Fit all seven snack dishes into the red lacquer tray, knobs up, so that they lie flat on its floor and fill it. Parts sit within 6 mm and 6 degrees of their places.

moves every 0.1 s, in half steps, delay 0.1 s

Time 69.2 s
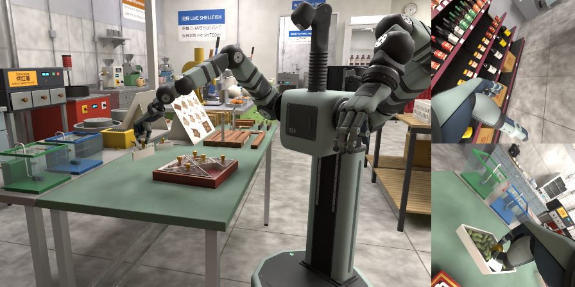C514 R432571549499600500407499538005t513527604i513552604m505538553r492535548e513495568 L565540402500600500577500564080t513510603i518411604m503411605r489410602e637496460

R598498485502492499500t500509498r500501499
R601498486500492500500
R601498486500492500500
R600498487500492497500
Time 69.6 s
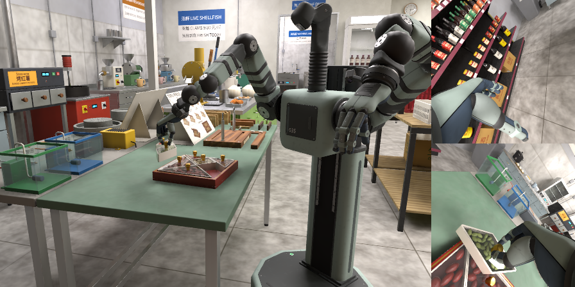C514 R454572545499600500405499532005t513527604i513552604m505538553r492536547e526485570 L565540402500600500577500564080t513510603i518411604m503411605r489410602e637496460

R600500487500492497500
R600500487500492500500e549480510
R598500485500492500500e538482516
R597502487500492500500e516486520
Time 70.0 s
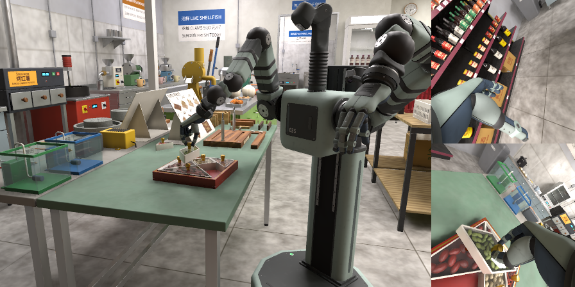C514 R476572541499600500403499526005t513527604i513552604m506538553r492536547e538479572 L565540402500600500577500564080t513510603i518411604m503411605r489410602e637496460

R595508488502494499500e499492518
R575522489500496497500e490504500
R552534492499498498500e478512485
R527534496e474514480
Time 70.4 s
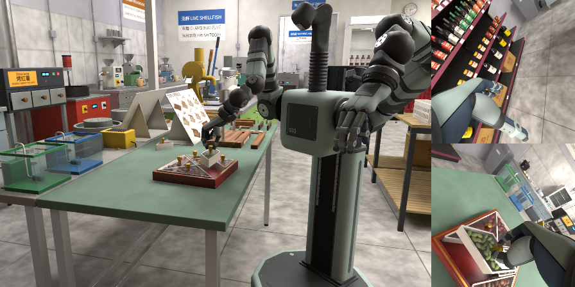C514 R494575538499600500402499522005t513527604i513552604m506538553r492536547e540477575 L565539402500600500577500564080t513510603i518411604m503411605r489410602e637496460

R508526501
R501514504
hold
hold
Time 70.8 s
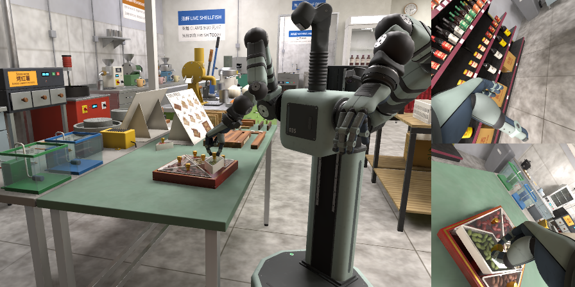C514 R496580537500600500402500522005t513527604i513552604m505538553r492536547e537479572 L564540402500600500577500564080t513510603i518411604m503411605r489410602e637496460

hold
Rt501510497i502490497
hold
hold
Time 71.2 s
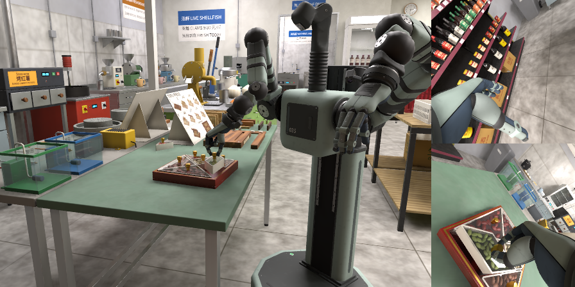C514 R496580537500600500402500522005t513527604i513552605m505538553r492536547e537479571 L565540402500600500577500564080t513510603i518411604m503411605r489410602e637496460

R498498501
hold
R500498503
hold
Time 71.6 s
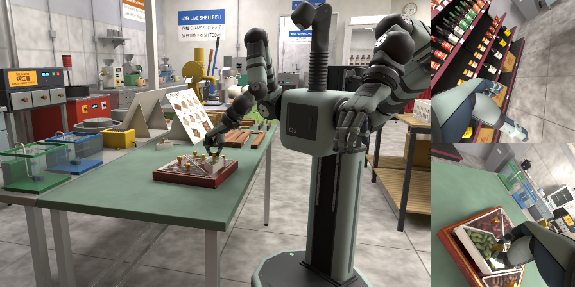C514 R496580537500600500402500522005t513527604i514552605m505538553r492536547e536480571 L565540402500600500577500564080t513510603i518411604m503411605r489410602e637496460

hold
R501498502
R503502500503500498500
R503506500504502499500
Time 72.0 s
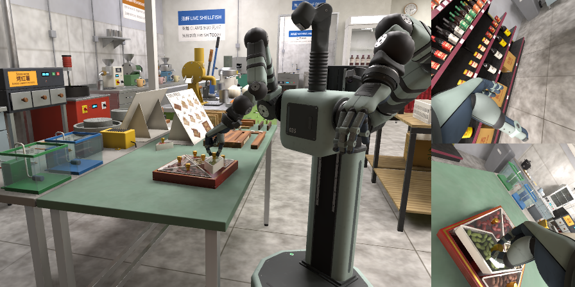C514 R496580537500600500402500522005t513527604i514552605m505538553r492536547e536479571 L565540402500600500577500564080t513510603i518411604m503411605r489410602e637496460

R500508500
R501508502
R501508502
R502508503
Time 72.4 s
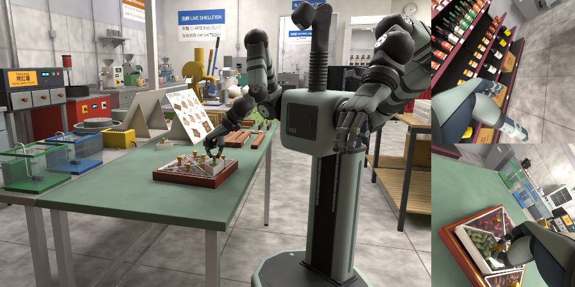C514 R496582537500600502403500523005t513527604i514552605m505538553r492536547e536481569 L565540402500600500577500564080t513510603i518411604m503411605r489410602e637496460

R502508503
R501508502
R501508502
R502508503
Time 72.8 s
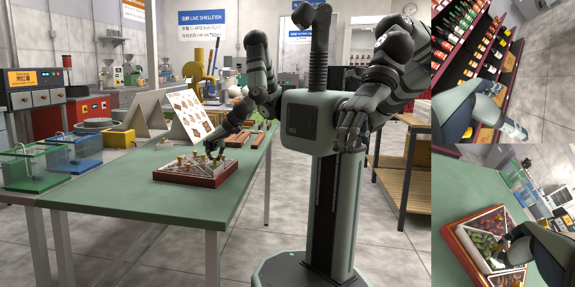C514 R496585537500600502403500522005t513527604i514552605m505538553r492536547e535482567 L565540402500600500577500564080t513510603i518411604m503411605r489410602e637496460

R502508503
R501508502
R501508502
R502508503
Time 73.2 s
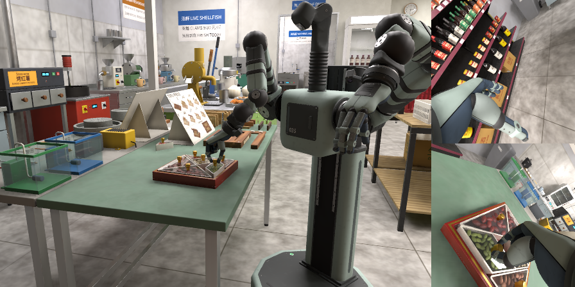C514 R496587537500600502403500522005t513527604i514552605m505538553r492536547e535483566 L565540402500600500577500564080t513510603i518411604m503411605r489410602e637496460

R502508503
R501508502t502510497i501491497
R501508502
R500506503
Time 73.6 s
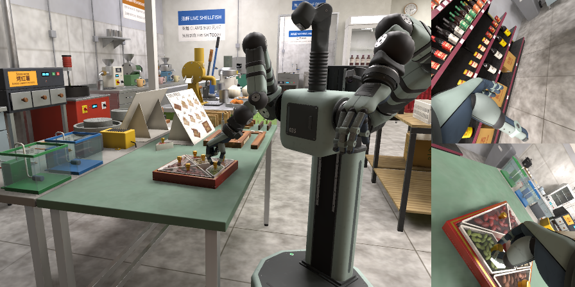C514 R497589537500600502403500523005t513527604i514552605m505538553r492536547e534484564 L565540402500600500577500564080t513510603i518411604m503411605r489410602e637496460

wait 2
Rt501508498i501493498
Rt500503499i500498499
Rt500499500i500501500
hold
Rt500499500i500501500
Rt500499500
Rt500497500i500503500
Ri500502500
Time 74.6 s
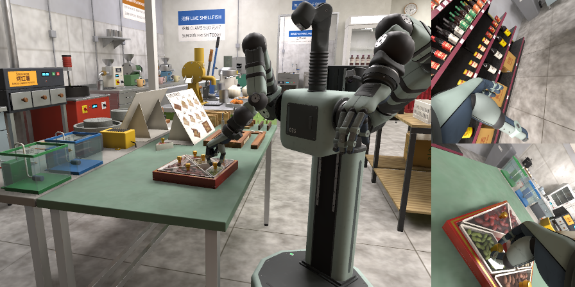C514 R497590537500600502403499523008t513525604i513554605m505538553r492536547e534485564 L565540402500600500577500564080t513510603i518411604m503411605r489410602e637496460

R501500502t500497500m500500501r500499501
Ri500501500m500499505r500499504
R501498502t500498500i500502500m500498506r500498506
R500488503t500495500i500506500m500499506r500499506
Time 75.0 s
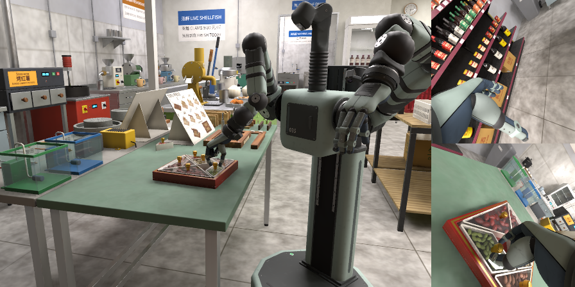C514 R497590537500600502403499523012t513522604i513556605m505537554r492535548e534485563 L565540402500600500577500564080t513510603i518411604m503411605r489410602e637496460

R499476506t500494500i500507500m500500505r500500504
R496462514r500500503
R487452526
R472460551500504500500m500500501
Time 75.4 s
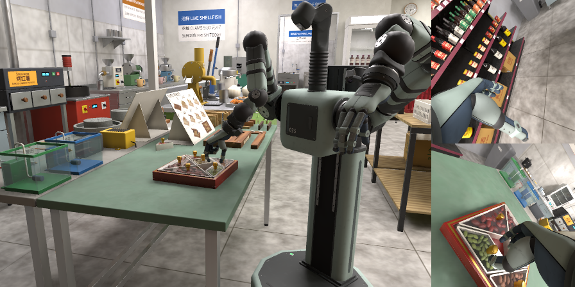C514 R496585538500600502403499522020t513516604i513563605m505536561r492534554e535482567 L565540402500600500577500564080t513510603i518411604m503411605r489410602e637496460

R456476576500508500500
R449490590499514498500
R447496591500516500500
R449500590500518500500
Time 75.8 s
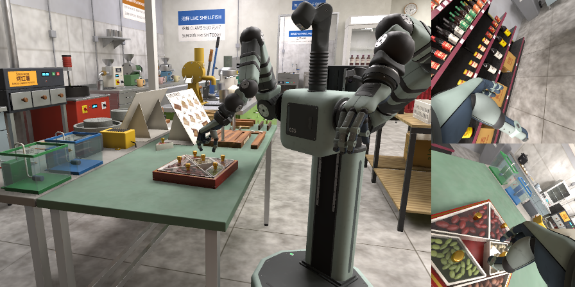C514 R488579552501600501404500528021t513515604i513564605m505536562r492534555e532478581 L565539402500600500577500564080t513510603i518411604m503411605r489410602e637496460

R449498590500520500500
R450498588498520501500
R450498588500518503500e471510557
R450500591501518502500
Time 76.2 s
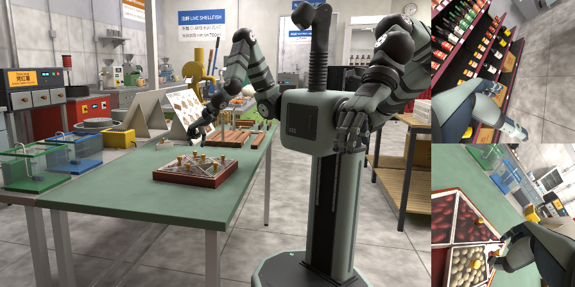C514 R477579571501600501409501541021t513515604i513564605m505536562r492534555e526478593 L565540402500600500577500564080t513510603i518411604m503411605r489410602e637496460

R449500590500518500500
R449498590498520501500
R450498588498520501500
R450498588500518500500
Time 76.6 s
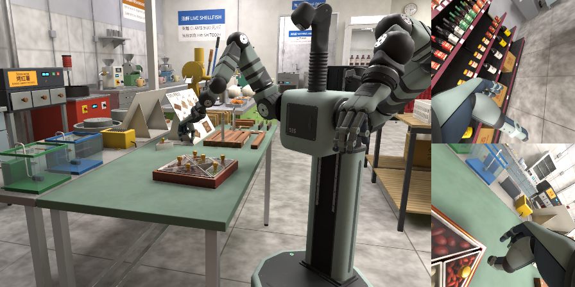C514 R466580590501600501416501554021t513515604i513564605m505536562r492534555e521481606 L564539402500600500577500564080t513510603i518411604m503411605r489410602e637496460

R450498588500518500500
R449498590501520502500
R450500588501520502500
R450500588498520501500
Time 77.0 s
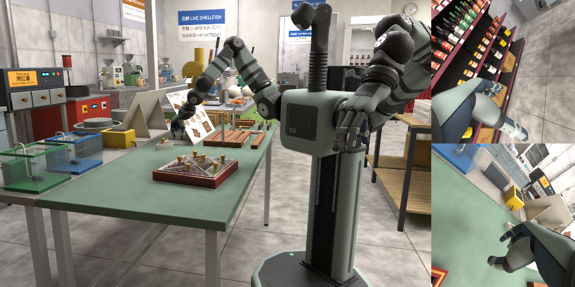C514 R455579609501600500424501565021t513515604i513564605m505536562r492534555e517484615 L564539402500600500577500564080t513510603i518411604m503411605r489410602e637496460

R450500588498518501500e478526533
R450498588500518500500e476528527
R452498587500518500500
R451500586500518503500
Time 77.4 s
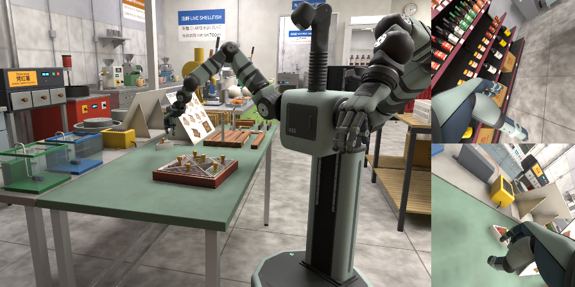C514 R444580628501600500434501575021t513515604i513564605m505536562r492534555e513489621 L564539402500600500577500564080t513510603i518411604m503411605r489410602e637496460

R452504584500514503500
R459510574500510500500
R466516560500506500500
R480520536
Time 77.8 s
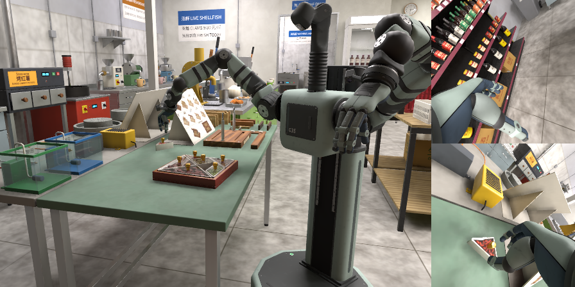C514 R434581646501600500443501582021t513515604i513564605m505536562r492534555e507496625 L564539402500600500577500564080t513510603i518411604m503411605r489410602e637496460

R494518515
R501510504
hold
hold
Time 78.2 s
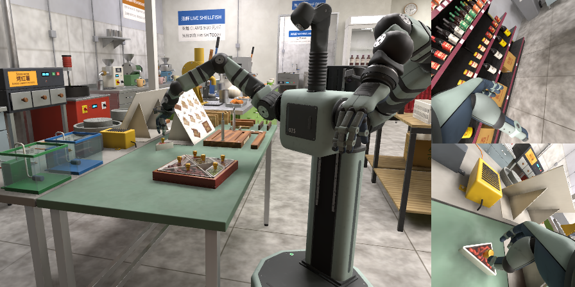C514 R431585651501600500443501582021t513515604i513564605m505536562r492534555e504500626 L564539403500600500577500564080t513510603i518411604m503411605r489410602e637496460

hold
hold
R502498499
R503498498
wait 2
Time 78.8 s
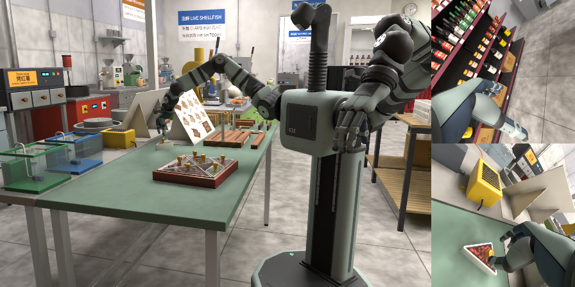C514 R431585651501600500443501582021t513515604i513564605m505536562r492534555e504500626 L564539403500600500577500564080t513510603i518411604m503411605r489410602e637496460

hold
R504506502
R505514503t500501500
R505524503501500502500t499500500
R505528503t500505500i500497500r500500499
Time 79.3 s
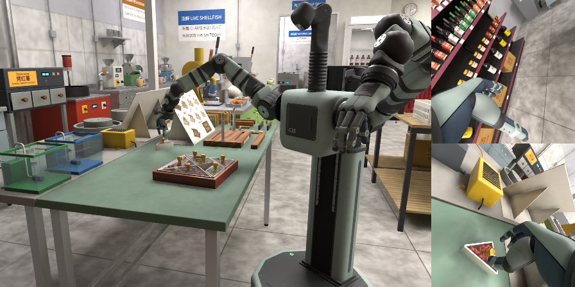C514 R431586651501600500443501582021t513516604i513564605m505536562r492534555e504501626 L564539402500600500577500564080t513510603i518411604m503411605r489410602e637496460

R504526502t500501500i499500500r499500500
R503520500498500501500t500502500i499497500r500500501
Rt500502500i500498500r500500501
Rt501507499i501494500m500500499r500500499
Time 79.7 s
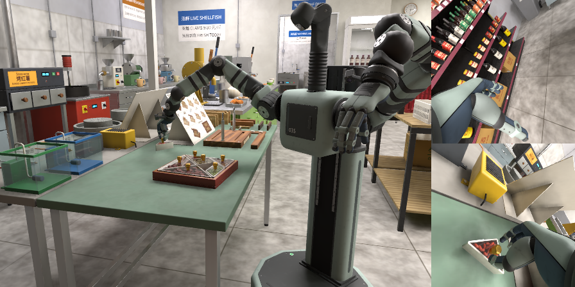C514 R432592652500600500443500582018t513518604i513562605m505536562r491534555e503503627 L564539402500600500577500564080t513510603i518411604m503411605r489410602e637496460

Rt500501500i500499500m500500501r500500499
Rt500502500i500497500
Rt499502501i499497501r500500501
hold
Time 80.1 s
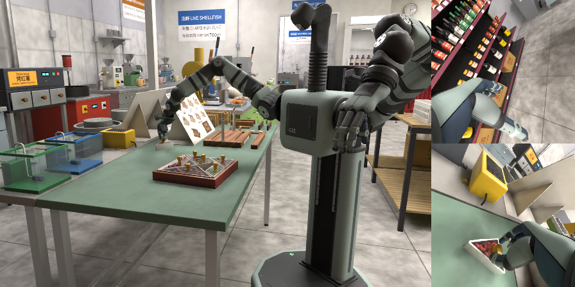C514 R432592652500600500443500582013t513521604i513558605m506536563r492534555e503503627 L564539402500600500577500564080t513510603i518411604m503411605r489410602e637496460

Rt500504500i500496500
Rt500505500i501494500
Rt500501500i501494500
Ri501494500
